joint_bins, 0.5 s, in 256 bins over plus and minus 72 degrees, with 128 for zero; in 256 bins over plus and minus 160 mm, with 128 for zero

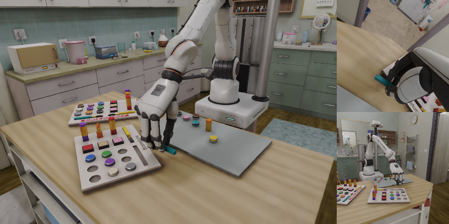R joints -11 15 105 -22 28 16, 687 116 54, -1 1 -100, 100 0 -1, 8, tips 22 53 176, 33 83 178, 9 82 178, -14 60 80, -31 59 72. Torso joints 423. Base. Camera 1120 524 421, -69 -60 -40, -65 76 -3

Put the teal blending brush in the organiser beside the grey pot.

128 141 111 96 147 172 0 128 128 128 128 128 128 128 128 128 128 128 128 128 128 128 128 128 128 128
